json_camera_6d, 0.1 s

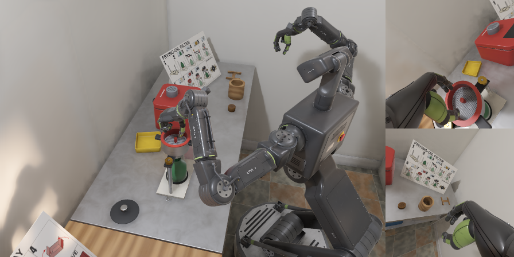R 442 -389 1550, 1 77 64, -58 -52 63, 25, tips 15 27 124, 24 67 125, 6 67 125, -10 40 66, -21 39 59. L -74 11 1183, -2 76 65, 85 35 -39, 47, tips 16 -15 124, 24 -76 125, 6 -78 126, -10 -40 66, -21 -39 59. Base. Camera 1049, 0 -76 -65
{"right": {"position": [0.442, -0.389, 1.550], "rotation": [-0.817, 0.375, -0.437, -0.576, -0.520, 0.631], "gripper": 0.025, "thumb": [0.015, 0.027, 0.124], "index": [0.024, 0.067, 0.125], "middle": [0.006, 0.067, 0.125], "ring": [-0.010, 0.040, 0.066], "little": [-0.021, 0.039, 0.059]}, "left": {"position": [-0.074, 0.011, 1.183], "rotation": [0.527, -0.546, 0.651, 0.849, 0.353, -0.392], "gripper": 0.047, "thumb": [0.016, -0.015, 0.124], "index": [0.024, -0.076, 0.125], "middle": [0.006, -0.078, 0.126], "ring": [-0.010, -0.040, 0.066], "little": [-0.021, -0.039, 0.059]}, "base": [0.000, 0.000, 0.000]}

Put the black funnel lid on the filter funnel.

{"right": {"position": [0.442, -0.389, 1.550], "rotation": [-0.817, 0.376, -0.437, -0.576, -0.519, 0.631], "gripper": 0.025, "thumb": [0.015, 0.026, 0.124], "index": [0.023, 0.067, 0.125], "middle": [0.006, 0.067, 0.125], "ring": [-0.010, 0.040, 0.066], "little": [-0.021, 0.039, 0.059]}, "left": {"position": [-0.103, 0.008, 1.147], "rotation": [0.527, -0.545, 0.651, 0.849, 0.353, -0.392], "gripper": 0.044, "thumb": [0.015, -0.017, 0.124], "index": [0.023, -0.076, 0.125], "middle": [0.006, -0.077, 0.125], "ring": [-0.010, -0.041, 0.065], "little": [-0.021, -0.039, 0.059]}, "base": [0.000, 0.000, 0.000]}
